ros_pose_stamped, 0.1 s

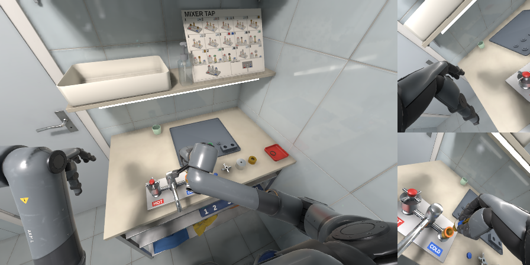R 480 -68 162, 4 2 -100, 99 15 4, 9, tips 17 33 123, 25 59 125, 6 58 125, -13 42 57. L 468 266 272, 0 0 -100, -100 0 0, 96, tips 17 13 122, 29 -106 123, 6 -107 125, -18 -107 121. Base. Camera 130 -22 681, 71 -19 -68, -26 -96 0
right_pose: {position: {x: 0.4804, y: -0.0681, z: 0.1624}, orientation: {x: 0.651, y: 0.759, z: 0.020, w: 0.010}}
right_gripper: {position: 0.0085}
right_thumb: {thumb_x: 0.0168, thumb_y: 0.0334, thumb_z: 0.1233}
right_index: {index_x: 0.0245, index_y: 0.0585, index_z: 0.1245}
right_middle: {middle_x: 0.0056, middle_y: 0.0584, middle_z: 0.1246}
right_ring: {ring_x: -0.0135, ring_y: 0.0419, ring_z: 0.0571}
left_pose: {position: {x: 0.4680, y: 0.2663, z: 0.2720}, orientation: {x: 0.707, y: -0.707, z: 0.000, w: 0.001}}
left_gripper: {position: 0.0960}
left_thumb: {thumb_x: 0.0169, thumb_y: 0.0127, thumb_z: 0.1220}
left_index: {index_x: 0.0291, index_y: -0.1060, index_z: 0.1235}
left_middle: {middle_x: 0.0056, middle_y: -0.1069, middle_z: 0.1246}
left_ring: {ring_x: -0.0180, ring_y: -0.1070, ring_z: 0.1210}
base: {forward: 0.0000, left: 0.0000, turn_left: 0.000}

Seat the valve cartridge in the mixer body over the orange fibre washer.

right_pose: {position: {x: 0.4812, y: -0.0692, z: 0.1523}, orientation: {x: 0.651, y: 0.759, z: 0.021, w: 0.007}}
right_gripper: {position: 0.0000}
right_thumb: {thumb_x: 0.0192, thumb_y: 0.0514, thumb_z: 0.1170}
right_index: {index_x: 0.0236, index_y: 0.0483, index_z: 0.1211}
right_middle: {middle_x: 0.0056, middle_y: 0.0490, middle_z: 0.1204}
right_ring: {ring_x: -0.0132, ring_y: 0.0411, ring_z: 0.0575}
left_pose: {position: {x: 0.4679, y: 0.2664, z: 0.2720}, orientation: {x: 0.707, y: -0.707, z: 0.000, w: 0.001}}
